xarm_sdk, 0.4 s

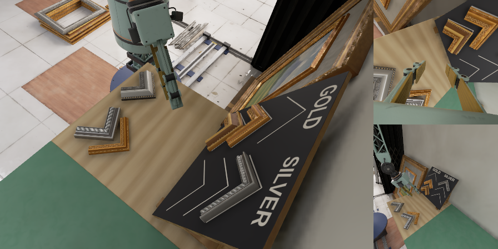R 532 -433 134, 51 -20 -83, 67 -52 53, 72. Base. Camera 791 -793 687, -25 47 -85, 81 59 8
arm.set_servo_cartesian([532.2, -432.7, 134.2, 147.4, -7.8, 57.0])
arm.set_gripper_position(349)
base.move(0.0, 0.0, 0.0)

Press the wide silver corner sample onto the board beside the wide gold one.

arm.set_servo_cartesian([471.8, -432.3, 124.8, 159.6, 0.8, 54.7])
base.move(0.0, -0.1, 0.0)
